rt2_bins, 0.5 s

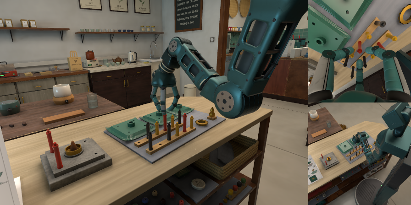R 412 -215 114, 0 0 -100, -97 25 0, 36, tips 0 -26 152, 22 13 152, -23 13 152. Base. Camera 164 429 360, 40 -87 -30, -91 -40 -4

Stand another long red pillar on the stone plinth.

0 127 128 112 128 128 128 208 128 131 128 124 126 128 132 126 128 128 128 128
